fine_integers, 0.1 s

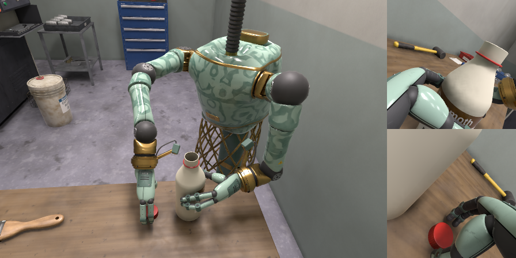R 504 74 23, 0 0 -100, 77 64 0, 48, tips 12 9 104, 20 71 106, 5 70 105. L 425 148 101, 30 -92 -26, -95 -32 0, 81, tips 13 10 103, 18 -89 104, 3 -89 105. Camera 721 365 542, -64 -49 -59, -63 78 4
50416,7441,2322,13332,28447,6,4843,1242,916,10449,1979,7054,10559,521,6984,10480,42505,14807,10076,16641,-12021,12737,8060,1266,1027,10333,1783,-8898,10428,346,-8947,10526

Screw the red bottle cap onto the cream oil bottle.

50452,7441,1583,13329,28441,18,4977,1227,812,10444,1975,7103,10556,517,7025,10483,42783,13941,9854,16657,-12042,12711,8060,1266,1027,10333,1783,-8897,10428,346,-8946,10526
